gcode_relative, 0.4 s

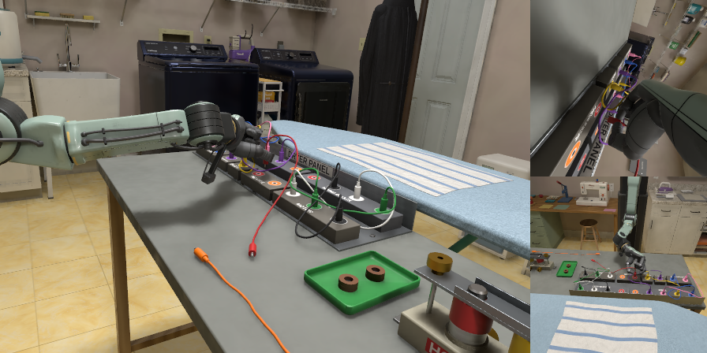R 680 30 79, 92 -7 -38, 8 100 1, 1, tips 24 40 128, 25 65 131, 8 55 76, -13 51 68. Base. Camera 183 -773 329, 50 81 -31, 86 -50 6

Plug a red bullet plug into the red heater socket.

G91 G1 X-15.0 Y2.0 Z-6.5 A-0.5 B0.3 C0.0 S0.0
M100 (thumb) -1.8 3.0 -1.5
M100 (index) 0.1 -3.4 -1.3
